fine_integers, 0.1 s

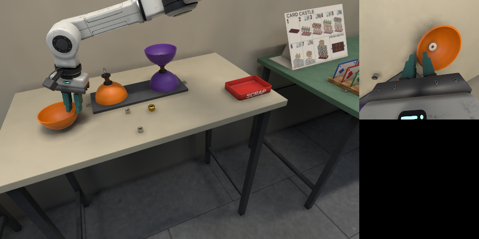R 706 460 70, 7 20 -98, 35 91 22, 20. Base. Camera 20 346 461, 74 -27 -61, -38 -93 -5
70630,46010,6989,5590,30356,3359,2021,0,0,0

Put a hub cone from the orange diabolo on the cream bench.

71322,45189,9513,5591,30393,3076,5021,-1,-1,3
